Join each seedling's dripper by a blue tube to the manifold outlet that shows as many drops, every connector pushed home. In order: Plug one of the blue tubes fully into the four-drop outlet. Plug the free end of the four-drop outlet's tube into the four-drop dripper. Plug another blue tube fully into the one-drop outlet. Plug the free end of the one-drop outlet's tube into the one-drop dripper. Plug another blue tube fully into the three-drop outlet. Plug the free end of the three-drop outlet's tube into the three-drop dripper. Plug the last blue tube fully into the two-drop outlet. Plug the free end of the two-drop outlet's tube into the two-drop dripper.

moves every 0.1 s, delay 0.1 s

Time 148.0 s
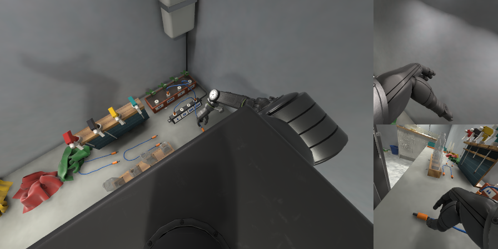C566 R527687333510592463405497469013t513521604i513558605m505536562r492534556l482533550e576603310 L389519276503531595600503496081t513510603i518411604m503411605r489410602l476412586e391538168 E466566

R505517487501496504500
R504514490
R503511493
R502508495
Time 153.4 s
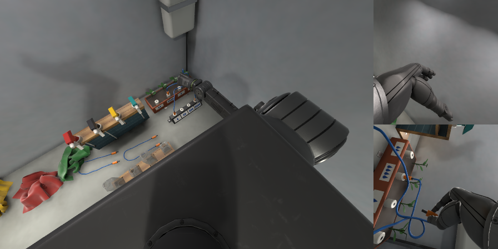C566 R493644391500546589401485508003t514527604i514546605m505538552r492536547l482535543e561619292 L389519276503531595600503496081t513510603i518411604m503411605r489410602l476412586e391538168 E466566

R482547522510511492500
R485546516506507495500
R490541512
R495531507501501499500
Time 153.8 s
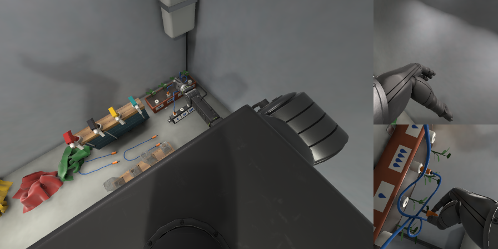C566 R488658398512537592402491517003t514527604i514546605m505538552r492536547l482535543e543621293 L389519276503531595600503496081t513510603i518411604m503411605r489410602l476412586e392538168 E466566

R498521504
R500512501
Rt502521492i504479489r500501500
Rt501513496i502487494
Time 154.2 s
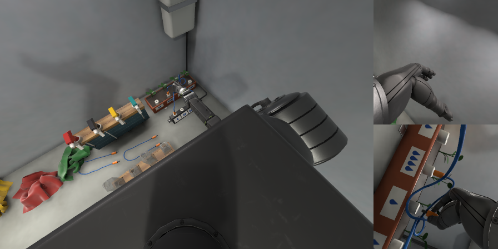C566 R487664399512537592402491517003t514526604i514546605m505538552r492536547l482535543e540620296 L389519276503531595600503496081t513510603i518411604m503411605r489410602l476412586e392538168 E466566

Ri502487495
Rt501513496
hold
hold
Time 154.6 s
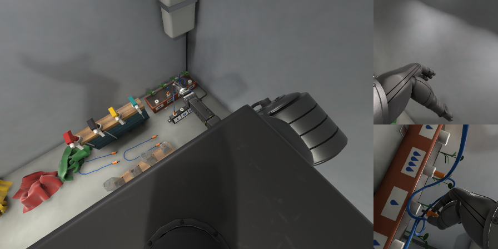C566 R487664399512537592402491517004t513526604i513547606m505538552r492537547l482535543e540620296 L389519276503531595600503496081t513510603i518411604m503411605r489410602l476412586e392538168 E466566

R502500500
R502502500
R502503500
R501504500
R501503500
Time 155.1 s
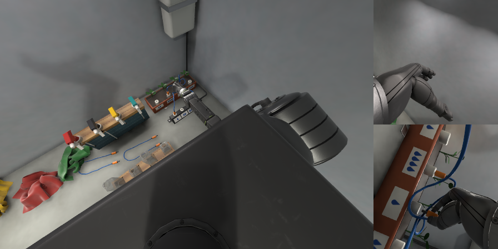C566 R488664399512537592402491517004t513526604i513547606m505538552r492537547l482535543e540620296 L389519276503531595600503496081t513510603i518411604m503411605r489410602l476412586e392538168 E466566

R501502500
hold
hold
hold
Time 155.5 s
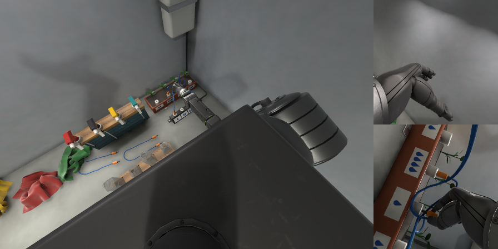C566 R488665399512537592402491517004t513526604i513547606m505538552r492537547l482535543e540620296 L389519276503531595600503496081t513510603i518411604m503411605r489410602l476412586e392538168 E466566

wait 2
R501501499
hold
R501502499
R501502499
R501503500
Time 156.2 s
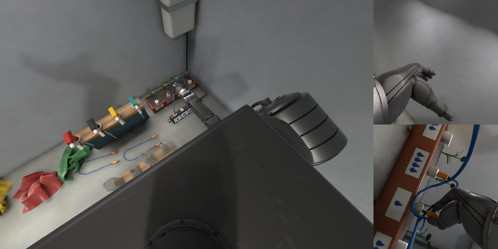C566 R488666399512537592402491517004t513526604i513547606m505538552r492537547l482535543e540620296 L389519276503531595600503496081t513510603i518411604m503411605r489410602l476412586e392538168 E466566

hold
R501502500
hold
Rt501515495i503484493
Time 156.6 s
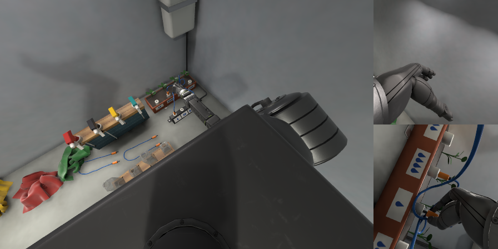C566 R488666399512537592402491517004t513526604i513547606m505538552r492537547l482535543e539619297 L389519276503531595600503496081t513510603i518411604m503411605r489410602l476412586e392538168 E466566

Rt502518494i504481492
Rt502521493i504479490
Rt503523491i505476488
Rt503526489i505474486
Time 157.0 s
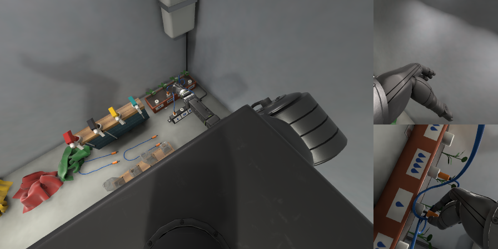C566 R488666399512537592402491517003t512527604i513547606m505538552r492537547l482535543e539619297 L389519276503531595600503496081t513510603i518411604m503411605r489410602l476412586e392538168 E466566

Rt504528487i506471484
Rt505534482i508466478
R501502499t505535481i508464476
R501503499t505535481
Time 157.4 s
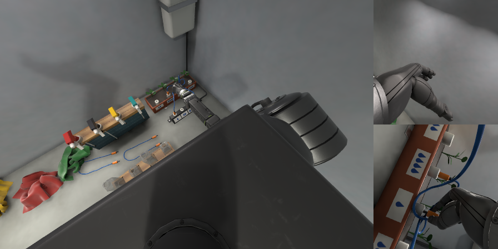C566 R487667399512537592402491517002t512527604i513547606m505538552r492537547l482535543e539619297 L389519276503531595600503496081t513510603i518411604m503411605r489410602l476412586e392538168 E466566

R502505499t506535481
R502506500t506535481i508462475
R503507500
R503507500
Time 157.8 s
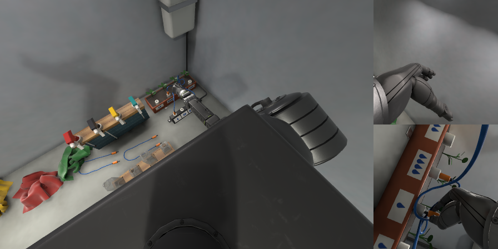C566 R487667399512537592402491516001t510530603i513549606m505538552r492537547l482535543e539619298 L389519276503531595600503496081t513510603i518411604m503411605r489410602l476412586e392538169 E466566

hold
Ri509458473
hold
hold
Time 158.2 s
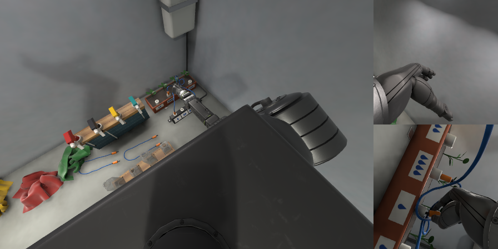C566 R487668399512537592402490516000t507533602i513551607m505538552r492537547l482535543e539619298 L389519276503531595600503496081t513510603i518411604m503411605r489410602l476412586e392538169 E466566

Rt510530484i509458475
R505503500t510529485i509459476
R506503500
R507503500t509527486i509458476
R508503499
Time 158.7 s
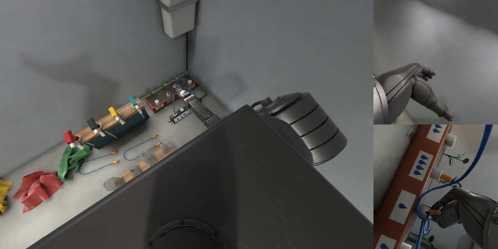C566 R488668399512537592402490516000t507535602i512553607m505538552r492537547l482535543e539619298 L389519276503531595600503496081t513510603i518411604m503411605r489410602l476412586e392538169 E466566

R508503499
R507504499i509457476
R506505500t508525487
Ri509457477
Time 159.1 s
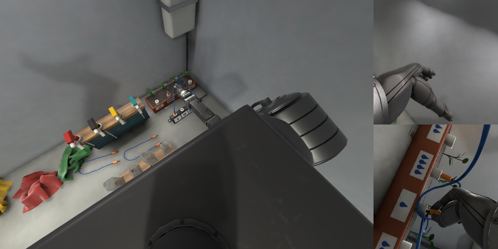C566 R489668398512536592402490516000t509535602i512554608m505538552r492537547l482535543e541619298 L389519276503531595600503496081t513510603i518411604m503411605r489410602l476412586e392538169 E466566

hold
hold
R504504500
hold
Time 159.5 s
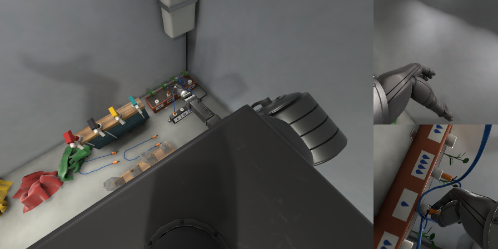C566 R489668399512536592402490516000t510535602i512554608m505538552r492537547l482535543e540619298 L389519276503531595600503496081t513510603i518411604m503411605r489410602l476412586e392538169 E466566

hold
R504502500
R504501500
R504500500t505516492i507466485m500499502r500499501l500500501
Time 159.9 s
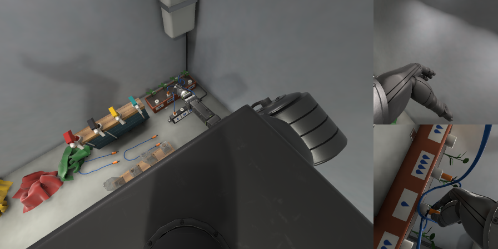C566 R489668398512537592402490516000t510535603i512554608m505538552r492537547l482535543e541619298 L389519276503531595600503496081t513510603i518411604m503411605r489410602l476412586e392538169 E466566

Rt503499499i503487495m500499503r500497503l500499502
Rt501487502i500502498m500499508r500499505l501498506
Rt500487502i500506498m500499505r500499504l500499504
Rt500487501i500506498
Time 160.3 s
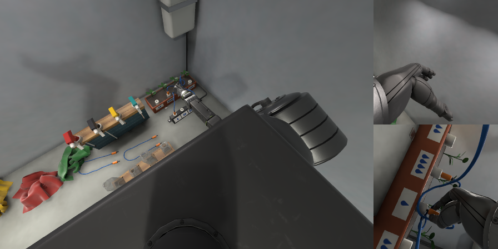C566 R489668398512537592402491516002t513530603i513553607m506537556r492534550l482534546e541620297 L389519276503531595600503496081t513510603i518411604m503411605r489410602l476412586e392538168 E466566

Rt500495500i500504498m500500502r500500502l500500501
Ri500503499r500500502l500500501
Rt500501500
R499497500m500500502r500500502l500500501
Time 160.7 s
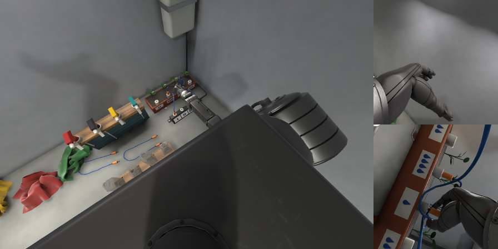C566 R490669398512537592402491517016t513520604i513560604m506537561r492534554l482534549e541620297 L389519276503531595600503496081t513510603i518411604m503411605r489410602l476412586e392538168 E466566

R498495500l501499501
R497490501i500500501l501499501
R496486501499500500500i500499501
R497486502493502502500
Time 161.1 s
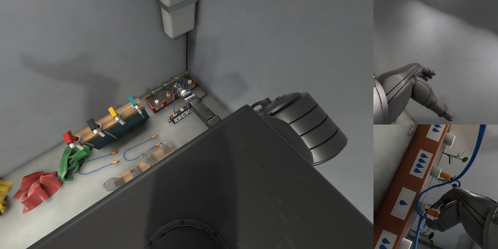C566 R489666398512537592402491517015t513520604i513560605m506537562r492534555l482533550e541620296 L389519276503531595600503496081t513510603i518411604m503411605r489410602l476412586e392538168 E466566

R499489502486503504500i500499501
R500493502481504506500i500499500
R501494502479504506500i500499500
R501495502478504506500
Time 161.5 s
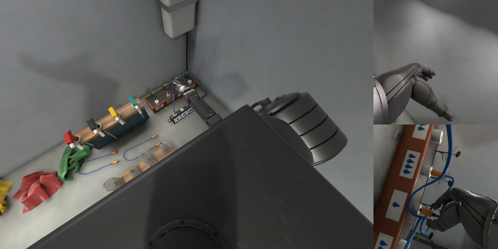C566 R488664399513551585403490521014t513520604i513558605m506537562r492534555l482533550e541620297 L389519276503531595600503496081t513510603i518411604m503411605r489410602l476412586e392538168 E466566

R502495502478504506500e498496511
R502495502477504506500
R501495502477504506500
R501495502477503505500
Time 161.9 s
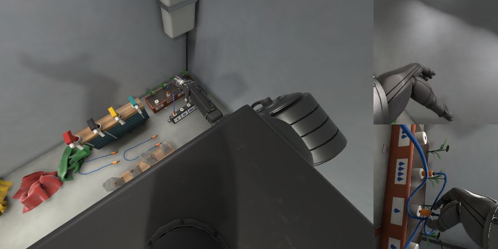C566 R488663399513572568405490529014t513520604i513558605m506537562r492534555l482533550e541618300 L389519276503531595600503496081t513510603i518411604m503411605r489410602l476412586e391538168 E466566

R501495502478503505500
R501496502478502505500
R501495503477502505500
R502496503477502504500
